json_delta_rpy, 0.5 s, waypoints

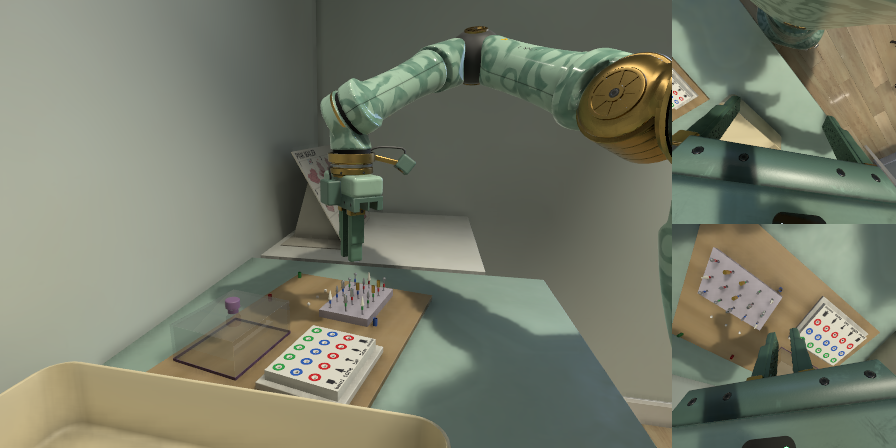R 347 -482 144, 0 0 -100, 0 100 0, 17. L 285 1 319, 0 0 -100, 0 100 0, 110. Base. Camera 611 65 335, -39 -89 -24, -92 40 0

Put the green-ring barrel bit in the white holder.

{"right": {"position": {"x": -0.9, "y": -6.2, "z": -33.3}, "rotation": {"roll": -0.2, "pitch": -0.2, "yaw": -0.1}}, "left": {"position": {"x": -0.1, "y": 0.1, "z": 0.2}}, "base": {"forward": 0.0, "left": 0.1, "turn_left": 0.0}}
